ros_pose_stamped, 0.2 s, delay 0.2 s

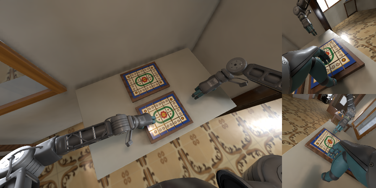R 342 -443 119, 0 1 -100, -10 99 1, 58, tips 15 10 124, 24 83 125, 6 83 126, -10 40 66. L 288 -78 69, -4 -9 -100, -9 99 -8, 59, tips 15 -10 125, 24 -84 125, 7 -83 125, -10 -40 66. Base. Head -19 67. Camera 215 -19 733, 37 -13 -92, -33 -95 0
right_pose: {position: {x: 0.3416, y: -0.4432, z: 0.1190}, orientation: {x: -0.052, y: 0.999, z: 0.005, w: 0.003}}
right_gripper: {position: 0.0584}
right_thumb: {thumb_x: 0.0151, thumb_y: 0.0095, thumb_z: 0.1239}
right_index: {index_x: 0.0240, index_y: 0.0828, index_z: 0.1253}
right_middle: {middle_x: 0.0060, middle_y: 0.0830, middle_z: 0.1255}
right_ring: {ring_x: -0.0097, ring_y: 0.0404, ring_z: 0.0659}
left_pose: {position: {x: 0.2878, y: -0.0785, z: 0.0689}, orientation: {x: 0.044, y: -0.998, z: 0.043, w: 0.024}}
left_gripper: {position: 0.0590}
left_thumb: {thumb_x: 0.0150, thumb_y: -0.0096, thumb_z: 0.1246}
left_index: {index_x: 0.0236, index_y: -0.0837, index_z: 0.1255}
left_middle: {middle_x: 0.0065, middle_y: -0.0834, middle_z: 0.1255}
left_ring: {ring_x: -0.0098, ring_y: -0.0399, ring_z: 0.0659}
base: {forward: 0.0000, left: 0.0000, turn_left: 0.000}
head: {pan: -0.333, tilt: 1.169}

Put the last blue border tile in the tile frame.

right_pose: {position: {x: 0.3414, y: -0.4429, z: 0.1188}, orientation: {x: -0.052, y: 0.999, z: 0.005, w: 0.003}}
right_gripper: {position: 0.0585}
right_thumb: {thumb_x: 0.0153, thumb_y: 0.0098, thumb_z: 0.1239}
right_index: {index_x: 0.0240, index_y: 0.0830, index_z: 0.1253}
right_middle: {middle_x: 0.0060, middle_y: 0.0832, middle_z: 0.1255}
right_ring: {ring_x: -0.0097, ring_y: 0.0399, ring_z: 0.0653}
left_pose: {position: {x: 0.3089, y: -0.0157, z: 0.1023}, orientation: {x: 0.045, y: -0.999, z: 0.019, w: 0.007}}
left_gripper: {position: 0.0586}
left_thumb: {thumb_x: 0.0149, thumb_y: -0.0097, thumb_z: 0.1245}
left_index: {index_x: 0.0236, index_y: -0.0838, index_z: 0.1255}
left_middle: {middle_x: 0.0065, middle_y: -0.0838, middle_z: 0.1255}
left_ring: {ring_x: -0.0098, ring_y: -0.0400, ring_z: 0.0657}
